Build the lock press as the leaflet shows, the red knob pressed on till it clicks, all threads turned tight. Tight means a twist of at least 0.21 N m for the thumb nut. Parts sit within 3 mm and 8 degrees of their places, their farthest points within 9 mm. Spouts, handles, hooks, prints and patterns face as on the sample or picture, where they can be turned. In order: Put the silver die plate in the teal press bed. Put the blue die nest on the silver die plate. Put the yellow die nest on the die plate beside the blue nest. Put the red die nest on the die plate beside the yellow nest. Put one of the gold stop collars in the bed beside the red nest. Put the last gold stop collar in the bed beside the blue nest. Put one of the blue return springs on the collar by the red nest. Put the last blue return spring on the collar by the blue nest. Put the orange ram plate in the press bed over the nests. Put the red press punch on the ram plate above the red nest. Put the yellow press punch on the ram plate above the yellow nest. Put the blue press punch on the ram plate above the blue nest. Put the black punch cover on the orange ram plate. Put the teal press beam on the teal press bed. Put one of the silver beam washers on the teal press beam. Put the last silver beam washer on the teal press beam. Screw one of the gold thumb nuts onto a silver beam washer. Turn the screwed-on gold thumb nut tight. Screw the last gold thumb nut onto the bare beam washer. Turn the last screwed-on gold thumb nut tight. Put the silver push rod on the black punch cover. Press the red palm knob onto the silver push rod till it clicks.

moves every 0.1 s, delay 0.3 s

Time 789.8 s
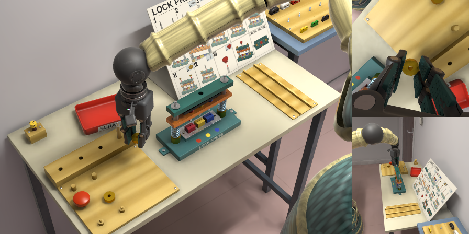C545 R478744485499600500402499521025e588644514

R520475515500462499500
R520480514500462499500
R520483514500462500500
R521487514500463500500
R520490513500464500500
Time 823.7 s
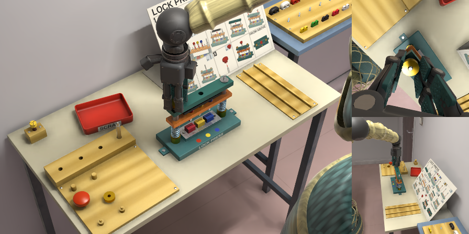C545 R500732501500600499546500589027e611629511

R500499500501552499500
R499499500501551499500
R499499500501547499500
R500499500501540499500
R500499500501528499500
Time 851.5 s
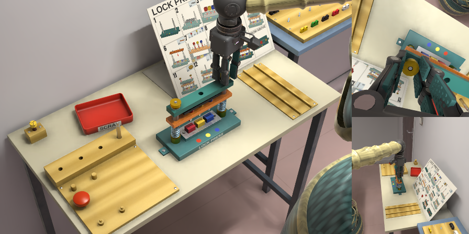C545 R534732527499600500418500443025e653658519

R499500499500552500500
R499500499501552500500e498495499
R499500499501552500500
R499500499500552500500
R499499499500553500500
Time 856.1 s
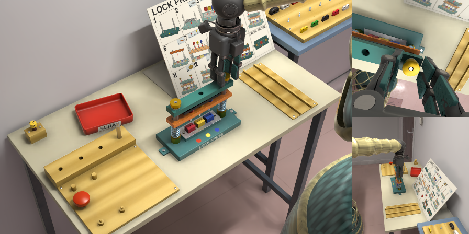C545 R533732527501600500566500575037e650646516

R500500499500448500500
R500499499499448500500
R500499500499448500500
R499500500500448500500e503511503
R499500499500449500500
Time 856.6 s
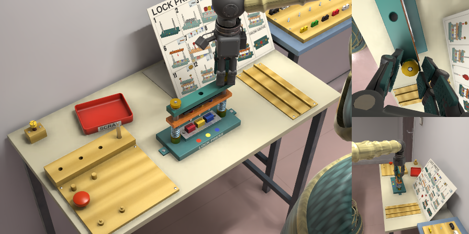C545 R534732527501600500464500593037e651651517

R500500499499449500500
R500500500499448500500
R499500500500448500500
R499499499500448500500
R500500499500449500500e503510502
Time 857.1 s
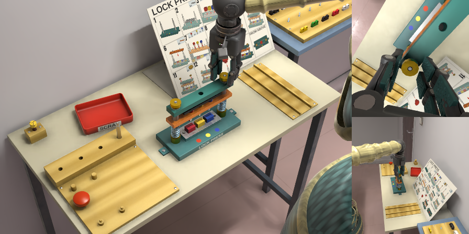C545 R534732527500600500402500522037e652655518

R500500500499448500500
R500500500499452500500
R499500499500460500500
R499499498500473500500
R500499499500488500500
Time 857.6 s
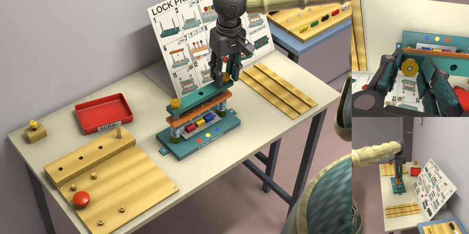C545 R534732527499600500426500432037e653659519

hold
hold
R499500500500500500483
hold
hold
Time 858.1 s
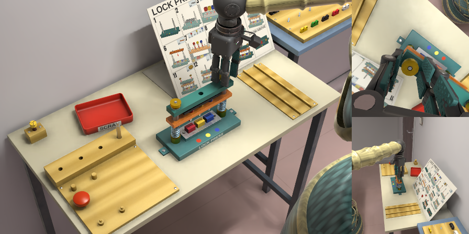C545 R534732527499600500446500416037e653660519

hold
R499499499500508500500
R499499499500522500493
R499499499500535500504
R499499499501545500500
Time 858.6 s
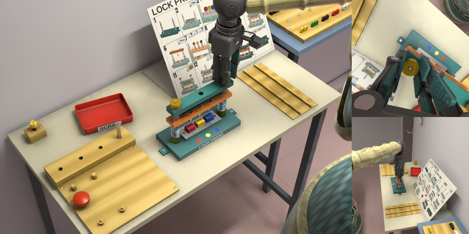C545 R534732527500600500444500417025e653660519

R499499499501550500500e499496499
R499499499501552500500
R499499499500553500500
R499499499500552500500
R499499499501552500500
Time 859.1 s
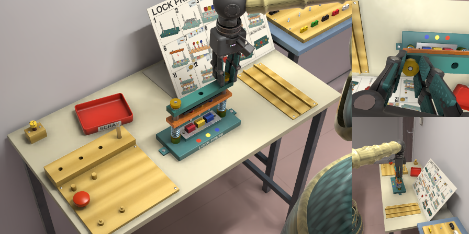C545 R534732527500600501403500478025e653657519

R499499499501552500500e498494499
R499499499501553500500
R499499499500552500500
R499499499500551500500
R499499499501552500500
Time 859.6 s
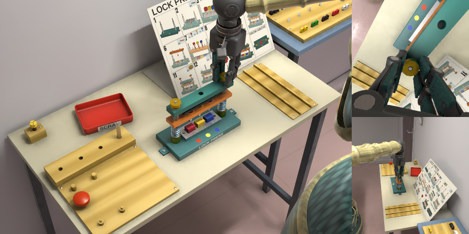C545 R534732527500600501435500576025e652653518

R499499499501552500500e498493498
R499499499501552500500
R499499499501552500500
R499499500501552500500
R499499500501552500500
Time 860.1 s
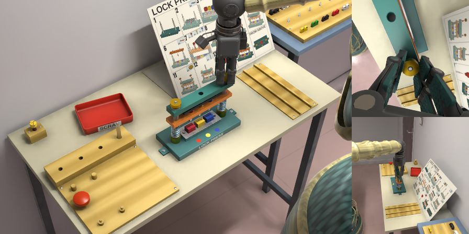C545 R534732527500600500518500598025e651648517

R499499500501552499500e497491497
R499499500501552499500
R499499500501552500500
R499499500501552500500
R499499500501552499500
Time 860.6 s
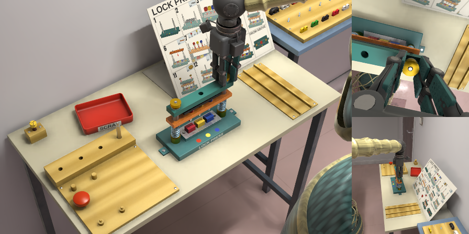C545 R534732527500600499592500540025e649643515

R499498500501551499500e495488496
R499498500501552499500
R499498500501548500500
R499498500501540500500
R499498500501528500500
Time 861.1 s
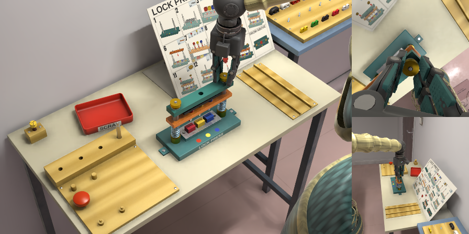C545 R534732527500600499584500445025e647637512

R499498500500512500500
hold
hold
R499498500500500500512
hold
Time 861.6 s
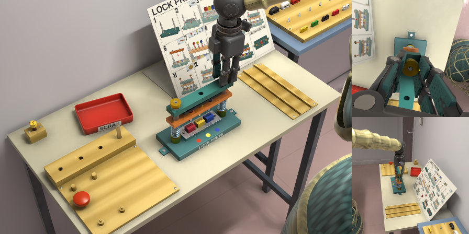C545 R534732527499600499545500411025e646633511

hold
hold
R500500499500497500500
R500500499500486500500
R500500499500472500500
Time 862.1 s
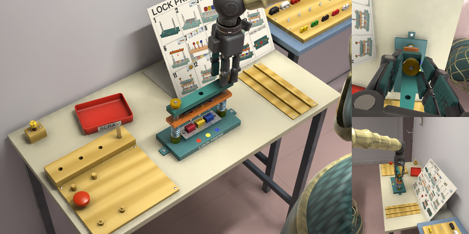C545 R533732527499600499545500411037e646633511

R500500500500460500500
R500500500500452500500e505515506
R500500500500449500500
R500501499500448500500
R500500499500448500500
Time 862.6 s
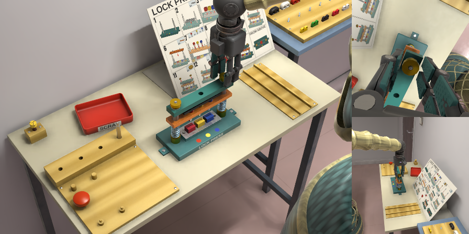C545 R533732527499600499581500442037e647637513

R500500499500448500500
R499499500500448500500e503514505
R500500500500449500500
R500500500499449500500
R499499499499448500500
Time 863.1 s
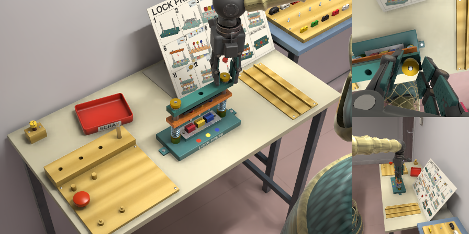C545 R533732527500600500589500545037e649644515

R499500499500448500500
R500500499500448500500
R500500500500448500500
R500500500499448500500e503511503
R500499500499448500500
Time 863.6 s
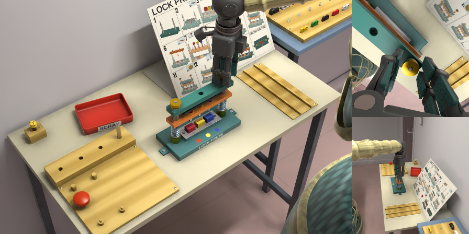C545 R533732527500600500522500598037e651649517

R500500500500448500500
R499500499500449500500
R499500499500448500500
R499499499500449500500e503509502
R500500499499448500500
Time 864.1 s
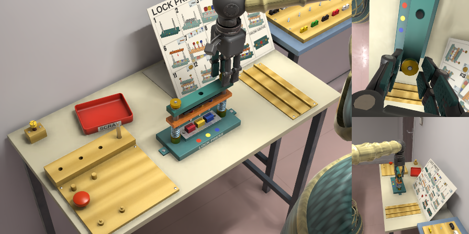C545 R534732527500600501431499572037e652653518

R500500500499448500500
R500500500500448500500
R500500499500448500500
R500499499500450500500e501508502
R499499500500456500500
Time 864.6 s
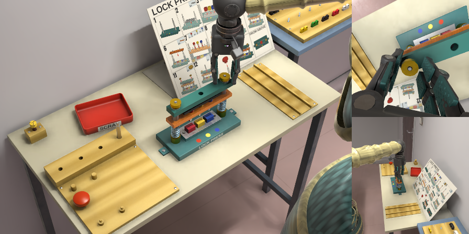C545 R533732527499600500402500483037e653657519

R499500500500465500500
R499500499500480500500
R500500499
R500500500500499500500
R500500500500500500483
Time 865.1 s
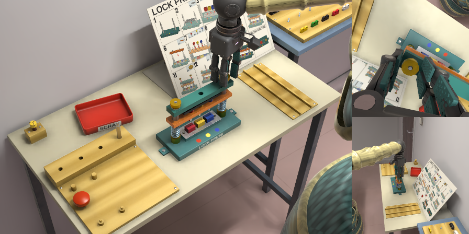C545 R533732527499600500445500417037e653660519

hold
hold
hold
R500499499500503500500
R499499499500514500500
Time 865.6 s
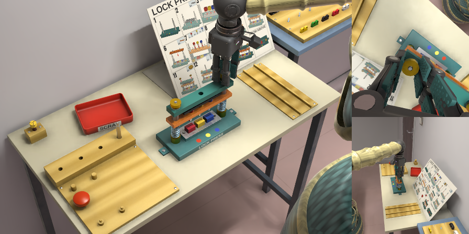C545 R534732527499600500446500416027e653660519

R499499499500527500490
R499499499500539500500
R500499499500547500500e499497499
R500499499500550500500
R500499499501551500500
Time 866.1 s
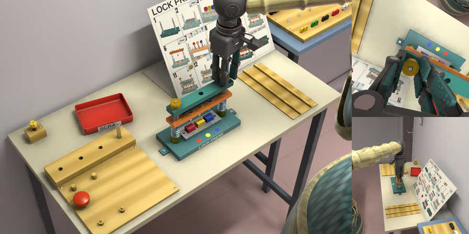C545 R534732527499600500424500435026e653658519

R499499499501551500500
R499499499500551500500
R499499499500551500500e498495499
R499499499500551500500
R499499499501551500500
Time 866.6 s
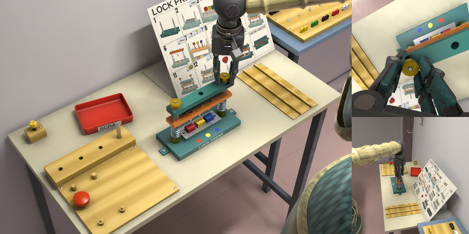C545 R534732527500600501406500534025e652655518

R499499499501551500500
R499499499501551500500
R499499499501551500500e500493498
R499499499501551500500
R499499499501551500500
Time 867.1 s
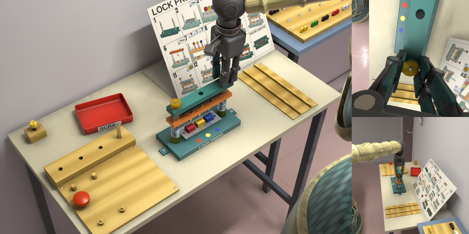C545 R534732527500600500465500594025e651651517

R499499499501550500500
R499499499501551500500e498492498
R499498499501551500500
R499498499501551500500
R499498499501551499500
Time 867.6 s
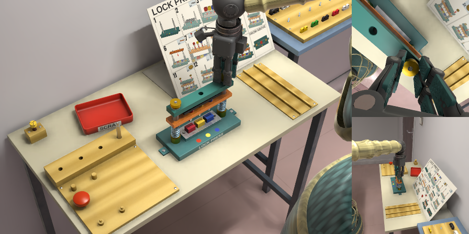C545 R534732527500600500557500582025e650647516

R499498499501551499500
R499498499501551499500e497490496
R499498499501550499500
R499498500501544500500
R499498499500535500500
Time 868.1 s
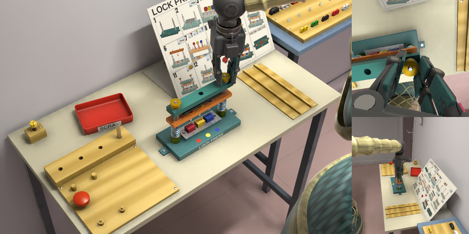C545 R534733527500600499600500491025e649641514

R499498499500522500500
hold
R499498499500505500500
hold
hold
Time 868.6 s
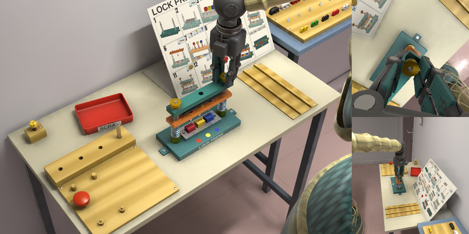C545 R534733527500600499584500445026e648638513

R499498499500503500511
hold
hold
hold
R500500500
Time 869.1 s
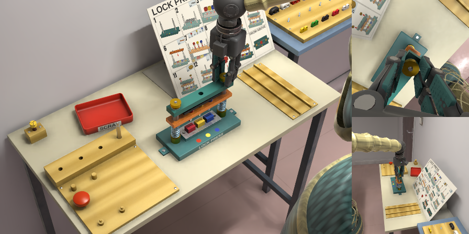C545 R534733527500600499583500444031e647637513

hold
R500499500
R499493499
R498488499500498500489
R492487497500492500500
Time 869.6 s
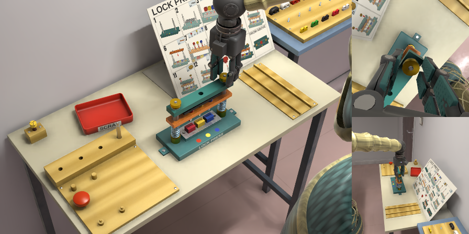C545 R533732527499600499582500443037e647637513

R485489494500486500500
R476491491500477499500
R468492488500470500500
R464493487500466500500
R463494486500464500500e468504506
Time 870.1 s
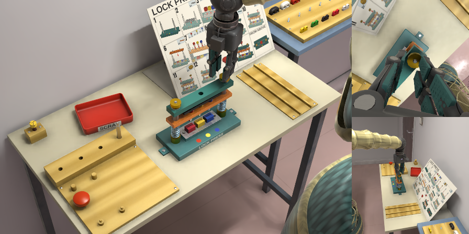C545 R529727525500600499590500456026e642635513

R462498486500463501500e467508507
R462502486500463501500
R462505486500463501500
R462508486500464501500
R463511487500464501500
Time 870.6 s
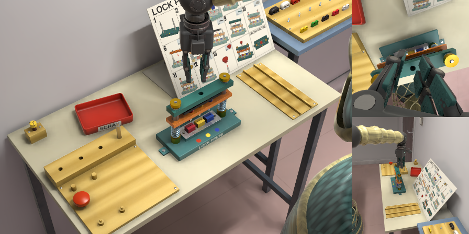C545 R509724518500600500598500521026e624637516

R463513486500464500500
R462514486501464500500
R462515486500464501500
R463514486500463501500
R464514487500464501500
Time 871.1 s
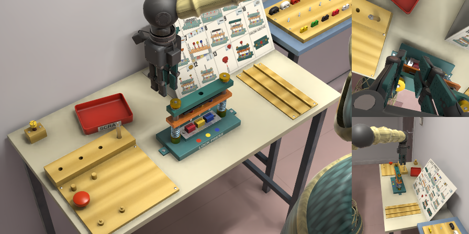C545 R488730510501600500561500579026e603643517

R466514488500467501500
R471515489500472501500e473520499
R481518492500481501500
R490520496500489501500
R496514499
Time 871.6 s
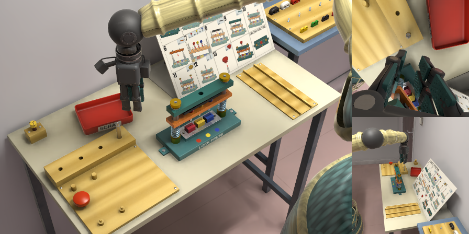C545 R467738503500600500495500600026e584653516

R499508500
hold
hold
hold
hold
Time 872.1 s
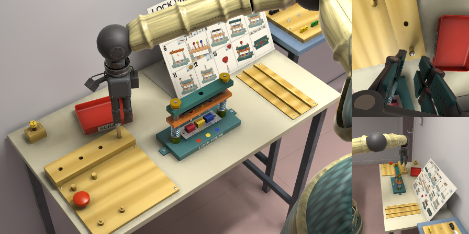C545 R465745502499600500485500599026e581657516

R500505499500500499500
R500511499
R500516499
R500517500
R500517500
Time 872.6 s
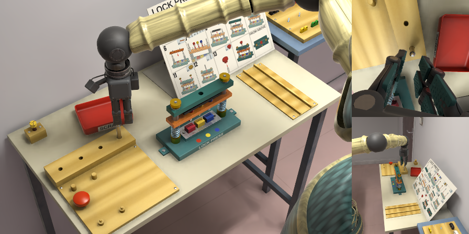C545 R465748502500600500486500599026e580658516

R500517500
R500515499
R500511499
R500506499
R500502500
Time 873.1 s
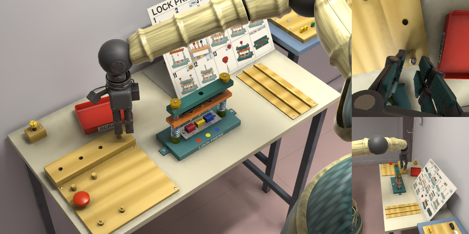C545 R465757502500600500486500599026e579663517

hold
R500500500500500500481
hold
hold
hold
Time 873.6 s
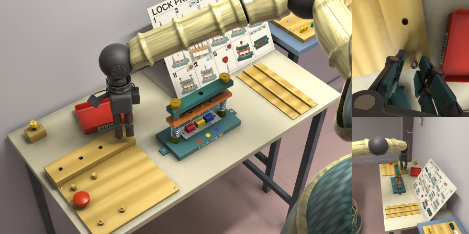C545 R465758502500600500486500599018e579663517

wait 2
R500496500
R500490500
R500482499
R500476499
R500472500
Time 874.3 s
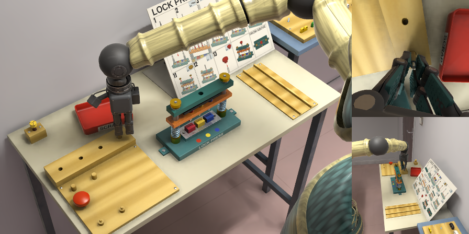C545 R465757502500600500486500599011e579662517

R500471500
R506467501
R515461503
R527462506
R539469508
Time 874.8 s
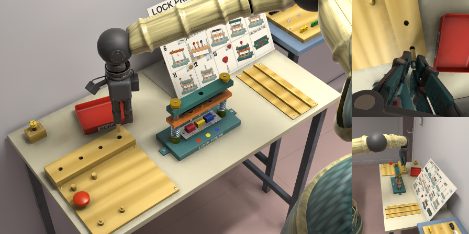C545 R465744502499600500486500599011e582655516

R546477510
R550481511e552494507
R550483511
R550483511
R550483511
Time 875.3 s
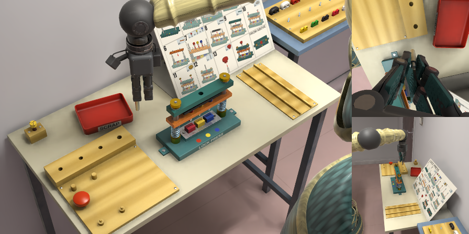C545 R484727506499600500486499599011e605647519

R550483511
R545487510
R537494508
R526503505
R513509503
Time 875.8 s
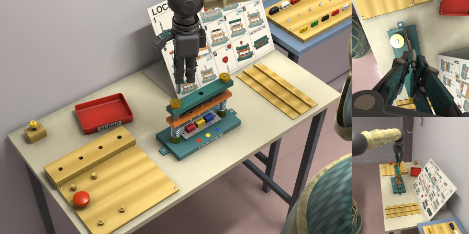C545 R514717513499600500486499599011e634645518

R504510501
R500506500
R500503499e501504501
Re502504501
hold
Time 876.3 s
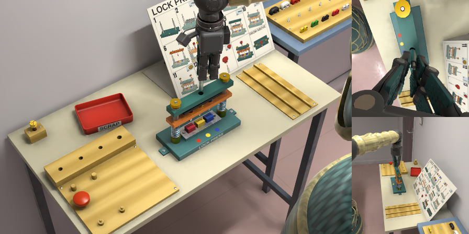C545 R521720514500600500486500599011e641647518

R499499500
hold
R499501500
R499505500
R500507500499500500500
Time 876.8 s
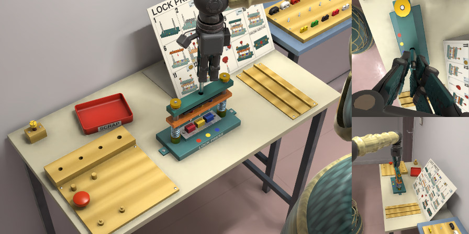C545 R521720514500600500486500599011e641648518

R500508500
R500510500
R500513500
R500512500
R499509499
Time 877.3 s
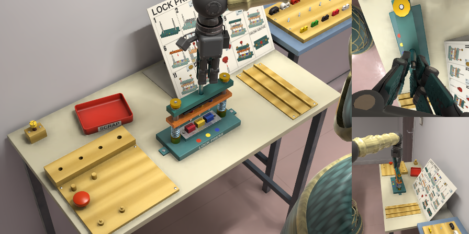C545 R521724515500600499486501599011e640650519

R499505499
hold
hold
R500500500500500500510
R500500500500500500509
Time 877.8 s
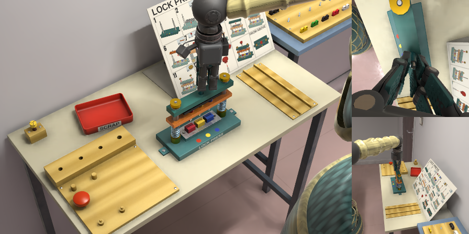C545 R521729515500600499486501599011e640651520

hold
hold
R500496499
R500489499
R499479499
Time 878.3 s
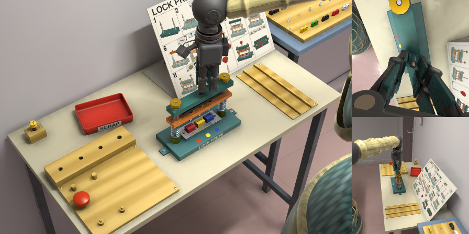C545 R521729515500600499486501599020e640651520

R497468497
R489469491500502500536
R478480482500504500500e479489499
R469494475500505500500
R462504469500507500500
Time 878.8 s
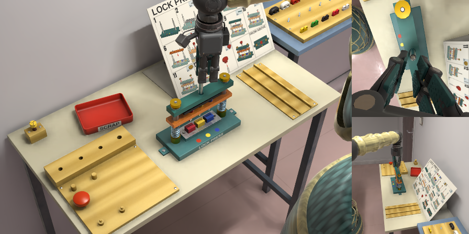C545 R519717513499600499487501599020e639646518

R459508466500508500500
R459511465501508500500
R458514466501508500500
R459517467500508501500e452501496
R460520467500507501500
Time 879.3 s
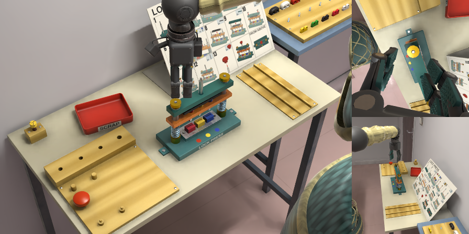C545 R497719494500600500501500600056e616640517

R462522468500507501500
R462524468500507501500
R463525469500507501500
R463526470500507501500
R463527470500507501500
